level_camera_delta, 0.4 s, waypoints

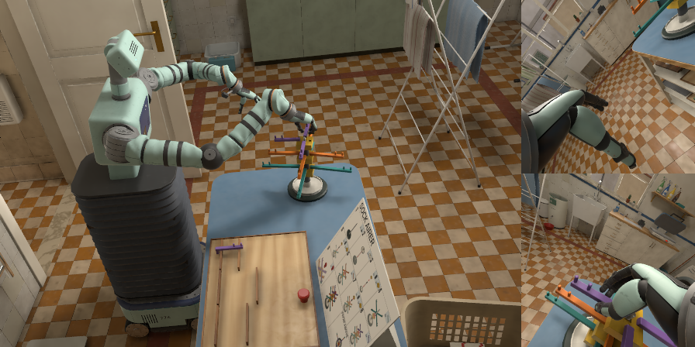R 63 1014 1542, 6 95 30, 97 1 -22, 16, tips 12 25 104, 20 53 105, 5 53 105. L -157 1106 1874, 0 100 0, -100 0 -3, 81, tips 13 10 103, 18 -89 104, 3 -90 105. Base. Camera 1256, -6 61 79, 99 10 0

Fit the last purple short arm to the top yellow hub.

R498475498499498500504t500499500i500502500m500502500 B500500500
